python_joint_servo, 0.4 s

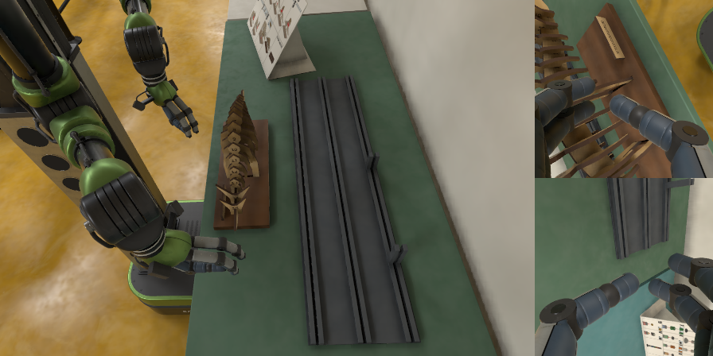R joints 52 -19 125 0 -106 -53, 326 -420 228, 65 1 -76, 76 1 65, 17, tips 0 4 138, 12 46 147, -12 29 147. L joints -71 -33 123 4 -88 28, 186 -10 165, 42 -48 -77, -59 49 -64, 13, tips 0 -3 139, 12 -33 147, -12 -33 147. Torso joints 817. Base. Camera 451 -653 810, -6 59 -80, 100 0 -7
right.servo_j([0.913, -0.330, 2.177, 0.005, -1.845, -0.924])
right.gripper.move(0.017)
right.move_thumb(0.000, 0.004, 0.138)
right.move_index(0.012, 0.046, 0.147)
right.move_middle(-0.012, 0.029, 0.147)
left.servo_j([-1.248, -0.583, 2.153, 0.069, -1.540, 0.487])
left.gripper.move(0.013)
left.move_thumb(0.000, -0.003, 0.139)
left.move_index(0.012, -0.033, 0.147)
left.move_middle(-0.012, -0.033, 0.147)
torso.move(0.817)
base.move(0.000, 0.000, 0.000)

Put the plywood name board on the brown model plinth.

right.gripper.move(0.016)
right.move_thumb(0.000, 0.004, 0.139)
right.move_index(0.012, 0.045, 0.147)
right.move_middle(-0.012, 0.029, 0.148)
left.servo_j([-1.175, -0.801, 2.308, -0.010, -1.421, 0.144])
